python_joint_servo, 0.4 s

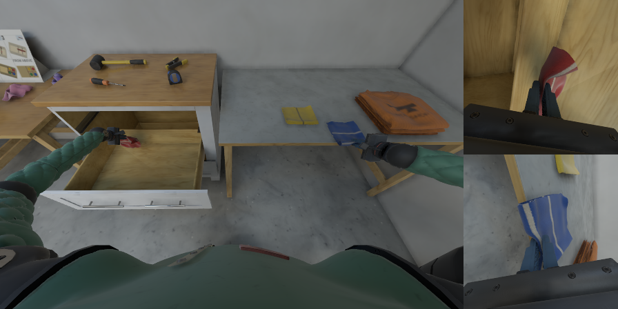R joints 74 97 -104 123 12 -23 -13, 620 -583 820, 82 6 -57, 57 1 82, 8. L joints 38 55 -51 55 80 -30 -101, 887 760 572, 64 0 -77, -77 -1 -64, 7. Torso joints 619. Base. Head 0 53. Camera 133 0 1370, 60 0 -80, 0 -100 0
right.servo_j([1.287, 1.692, -1.810, 2.147, 0.216, -0.408, -0.229])
right.gripper.move(0.008)
left.servo_j([0.669, 0.968, -0.898, 0.962, 1.389, -0.521, -1.771])
left.gripper.move(0.007)
torso.move(0.619)
base.move(0.000, 0.000, 0.000)
head.move(0.000, 0.919)

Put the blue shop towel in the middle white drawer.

right.servo_j([1.287, 1.692, -1.811, 2.147, 0.215, -0.408, -0.228])
right.gripper.move(0.004)
left.servo_j([0.645, 0.938, -0.883, 0.916, 1.425, -0.496, -1.835])
left.gripper.move(0.006)
head.move(-0.001, 0.919)
